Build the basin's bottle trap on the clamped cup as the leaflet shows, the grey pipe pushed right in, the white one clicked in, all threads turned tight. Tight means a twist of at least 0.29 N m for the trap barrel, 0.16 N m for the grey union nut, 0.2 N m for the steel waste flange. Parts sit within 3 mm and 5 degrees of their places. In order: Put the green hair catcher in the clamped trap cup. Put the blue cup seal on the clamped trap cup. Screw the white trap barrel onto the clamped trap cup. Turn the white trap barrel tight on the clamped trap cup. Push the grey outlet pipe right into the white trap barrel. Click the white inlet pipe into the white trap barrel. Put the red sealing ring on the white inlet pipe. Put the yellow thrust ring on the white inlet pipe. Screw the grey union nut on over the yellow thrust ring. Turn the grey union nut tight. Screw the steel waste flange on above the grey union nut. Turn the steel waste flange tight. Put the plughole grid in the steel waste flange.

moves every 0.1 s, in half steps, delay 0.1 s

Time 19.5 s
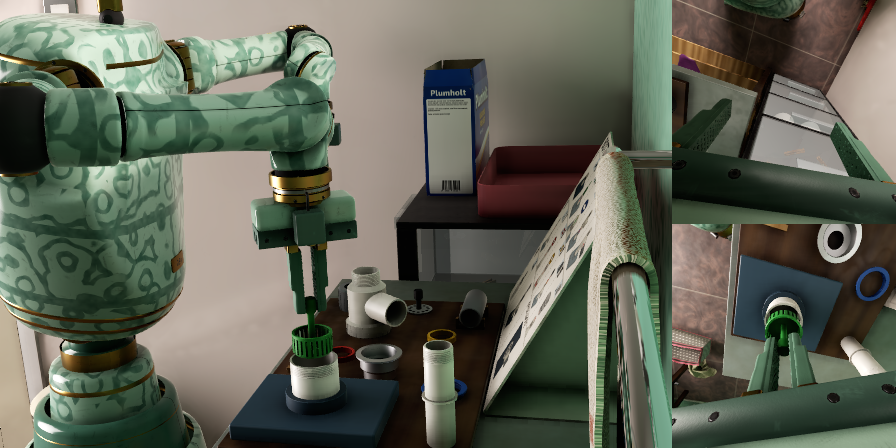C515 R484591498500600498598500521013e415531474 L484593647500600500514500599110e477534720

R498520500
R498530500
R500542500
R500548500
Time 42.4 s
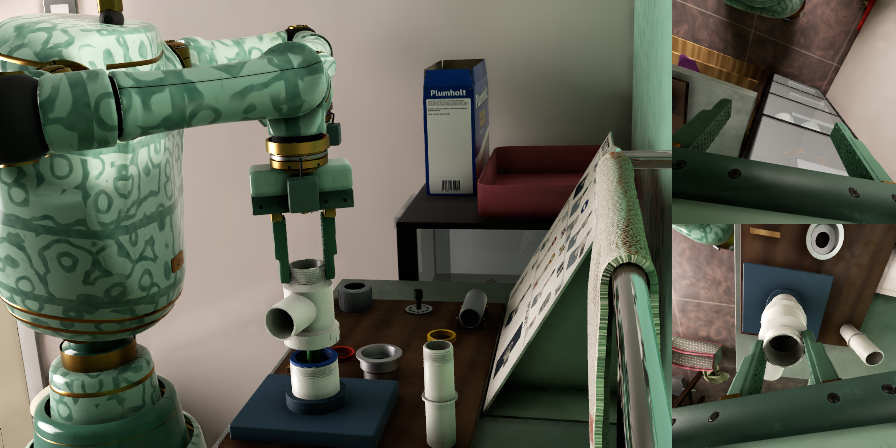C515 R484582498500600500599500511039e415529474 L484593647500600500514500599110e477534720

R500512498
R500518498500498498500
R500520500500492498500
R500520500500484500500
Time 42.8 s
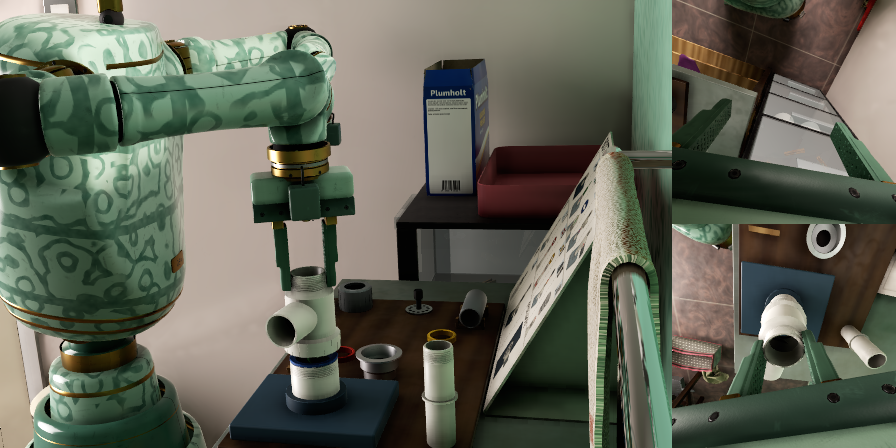C515 R484584497500600500599500511039e415529474 L484593647500600500514500599110e477534720

R500514500500474500500
R500506500500466500500
R500504500500464500500
R500502500498468500500
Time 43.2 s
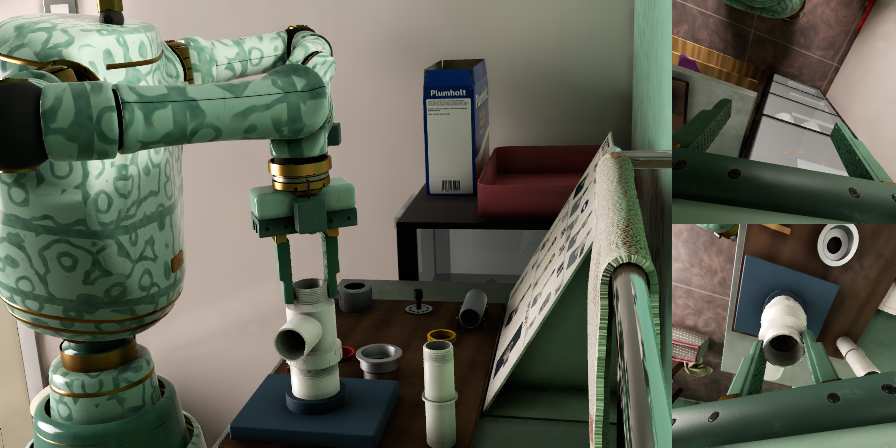C515 R484588497500600500595500532039e415530474 L484593647500600500514500599110e477534720

R498502500498474500500
R500500500500484498500
R500500500500488500500
R500502500
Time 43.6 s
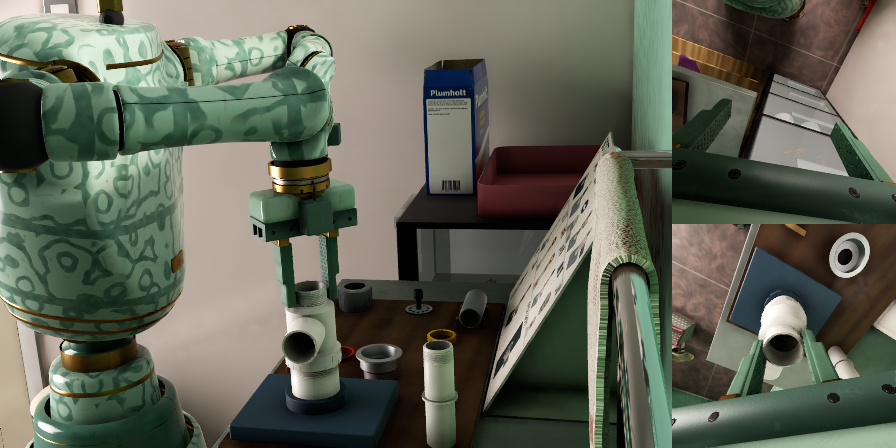C515 R484588497500600500590500544040e415530474 L484593647500600500514500599110e477534720

R500504500
R500506500
R500508500
hold
R500510500
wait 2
R500510500500498500500
R500510500500502500500
R500508500
R500504500
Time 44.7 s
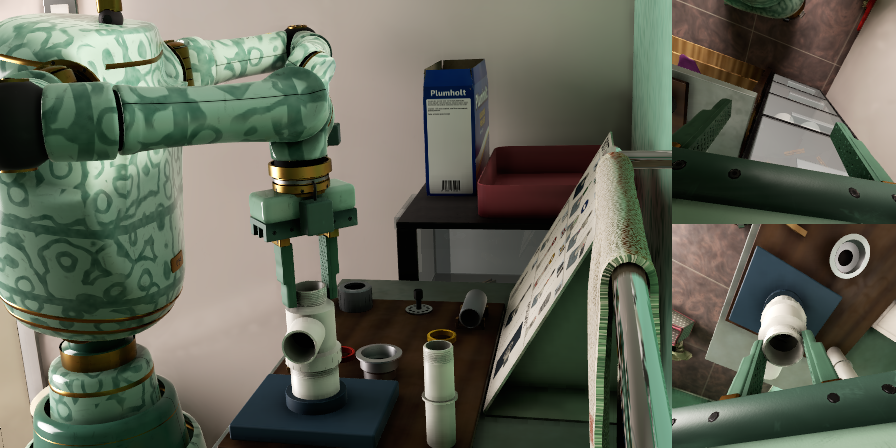C515 R484588497500600500590500545039e415530474 L484593648500600500514500599110e477534720

R500500500
R500498500
R500494500
hold
R500492500
hold
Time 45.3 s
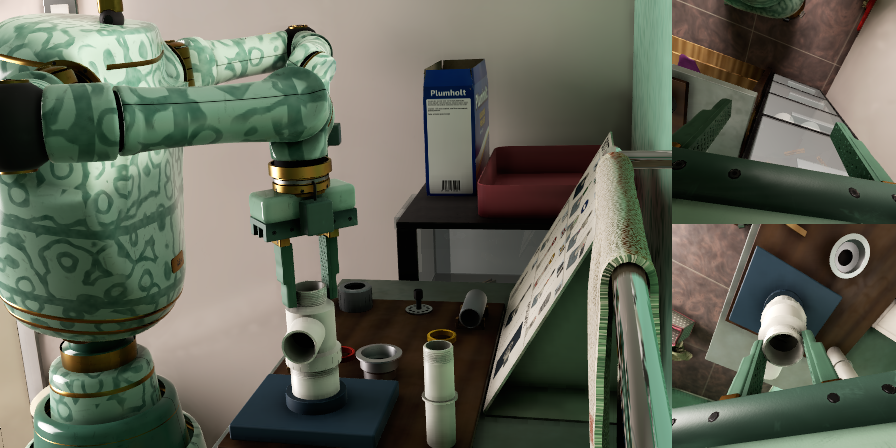C515 R484588497500600500590500545039e415530474 L484593647500600500514500599110e477534720

hold
hold
R498496500500504500500
R498490502500512500500
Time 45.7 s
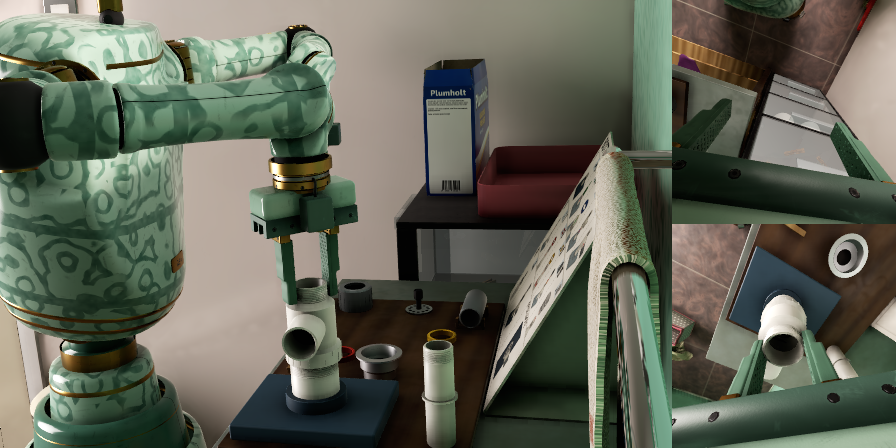C515 R484587497500600500590500544039e415530474 L484593647500600500514500599110e477534720

R498480502500528500500
R500474500500542500500
R500476498500542500500
R498484500500534500500e498490498
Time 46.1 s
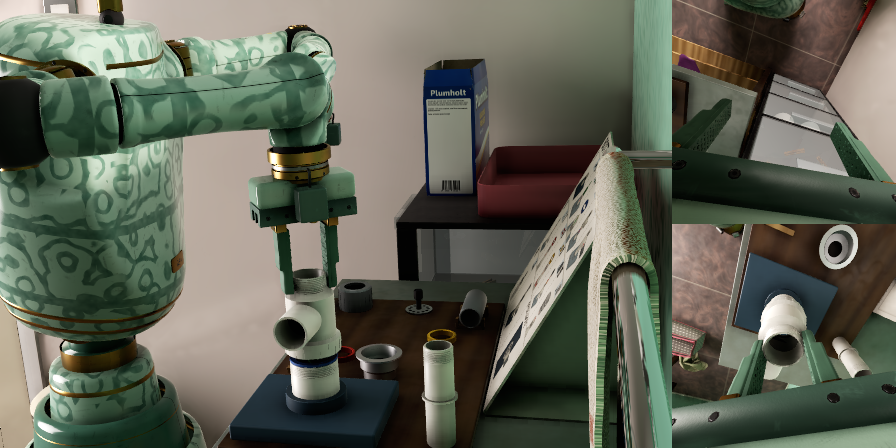C515 R484584497500600500596500526039e415530474 L484593647500600500514500599110e477534720

R498492500500518500500
hold
hold
hold
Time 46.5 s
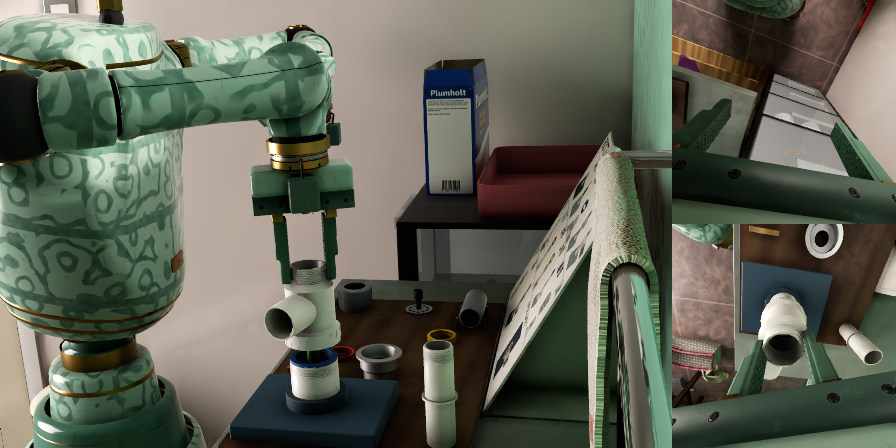C515 R484582497500600500599500511039e415528474 L484593647500600500514500599110e477534720

R498504500
R498512500500498500500
R498520500500494500500
R500522500500488500500
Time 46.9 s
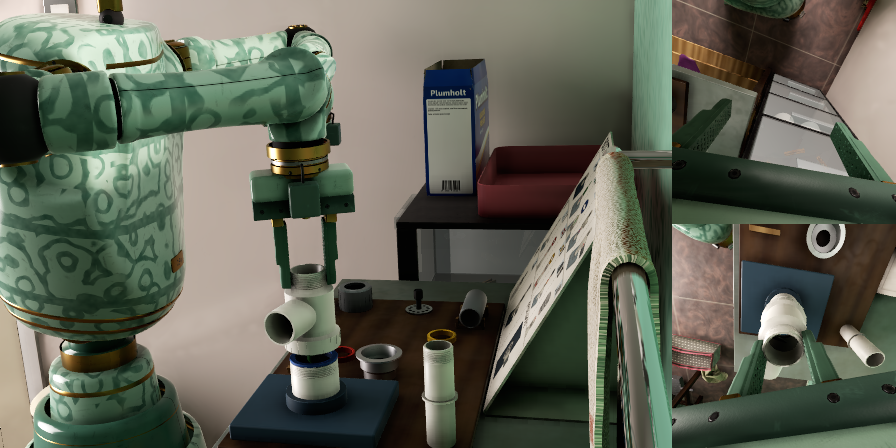C515 R484584497500600500599500512039e415529474 L484593647500600500514500599110e477534720

R500518500500482500500
R500512500500474500500
R498506502500468500500
R500504500500466500500
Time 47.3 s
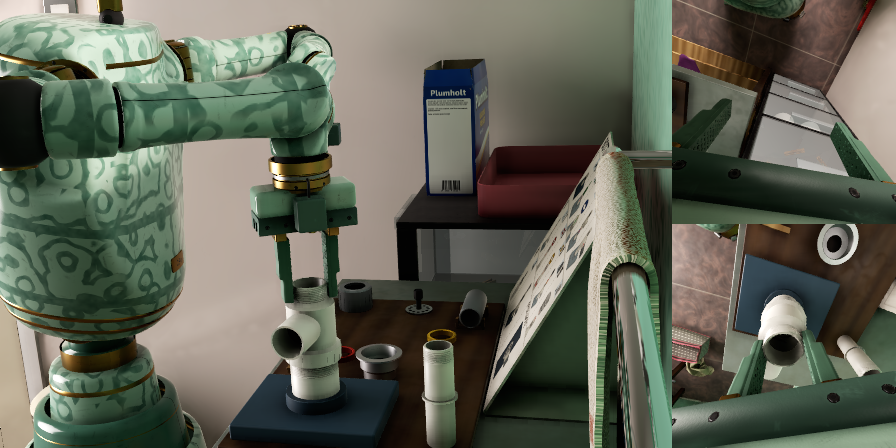C515 R484587497500600500596500528039e415530474 L484593647500600500514500599110e477534720

R500502500500468500500
R500502500500476500500
R498502500500484500500
R500500500
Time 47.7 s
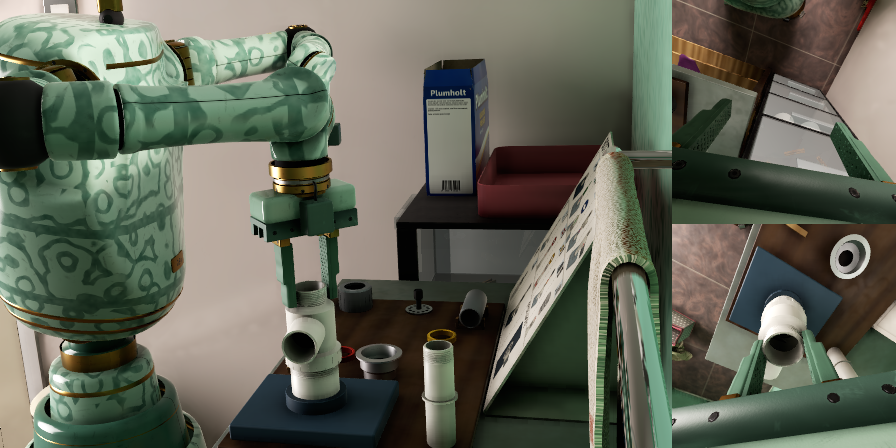C515 R484588497500600500589500545040e415530474 L484593648500600500514500599110e477534720

R500502500
R500504500
R500506500
R500508500
R500508500500494500500
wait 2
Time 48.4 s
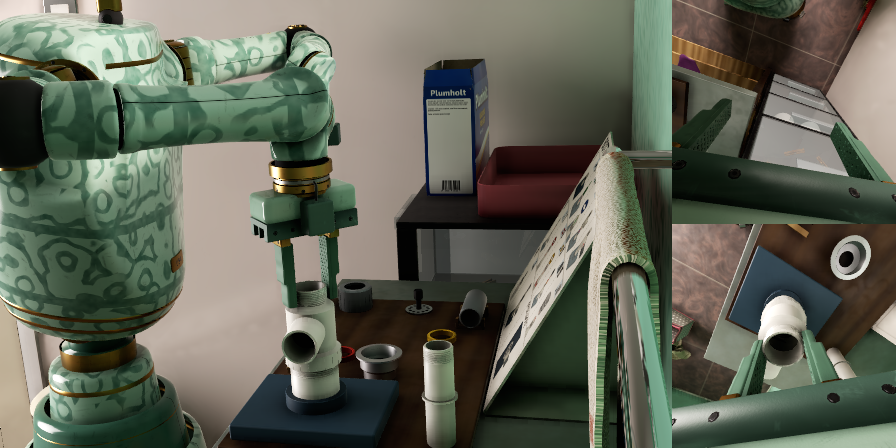C515 R484588497500600500589500546040e415530474 L484593648500600500514500599110e477534720

R498508500500512500500
R498508500500536500500
R498506500500572500500
R498504500500598500500
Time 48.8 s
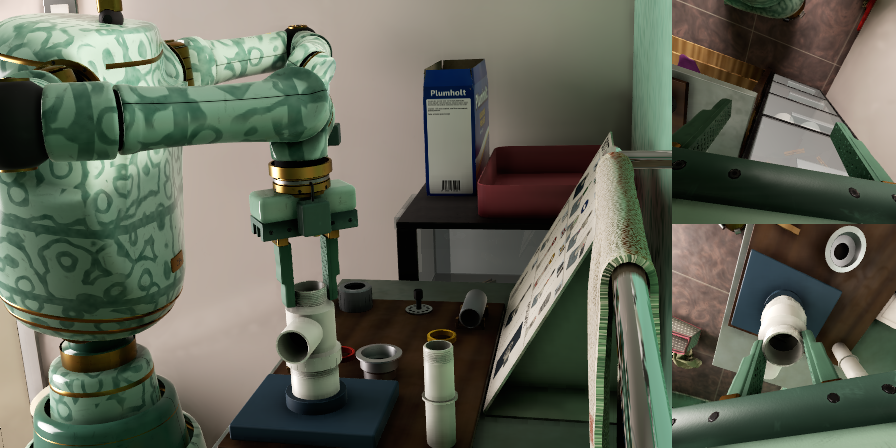C515 R484588497500600500596500529040e415530474 L484593648500600500514500599110e477534720

R498502500500610500500
R498500500498616500500
R498500500498618500500e496500498
R498500502500618500500
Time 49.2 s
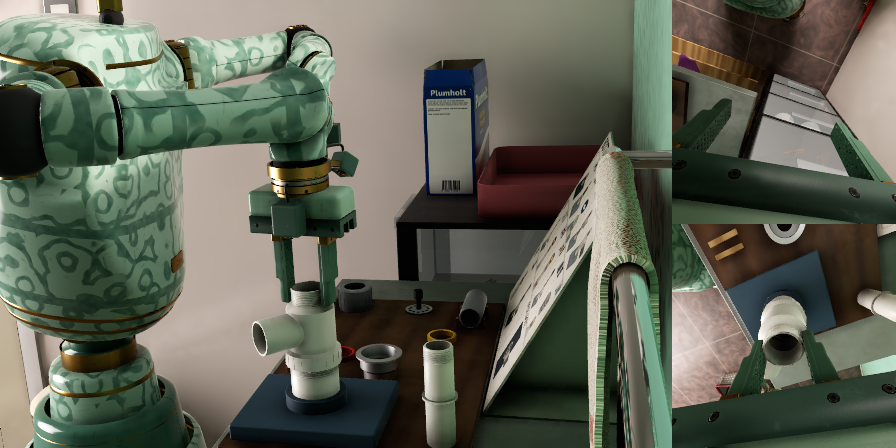C515 R483588497500600500587500450040e415532474 L484593647500600500514500599110e477534720

R498500502498614500500
R498500502498614500500
R498500502500616500500
R498500502500618500500
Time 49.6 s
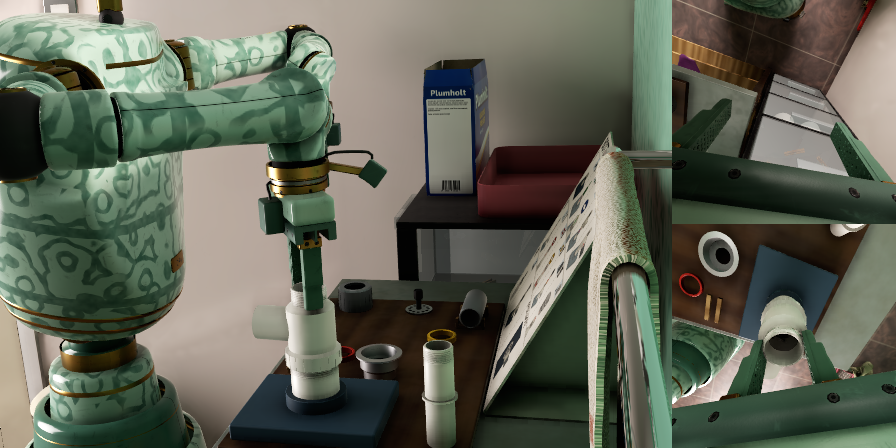C515 R483588498500600500520500402040e415532474 L484593647500600500514500599110e477534720

R500500502498616500500e502500500
R500500502500614500500
R500500502500616500500
R500500500500616500500
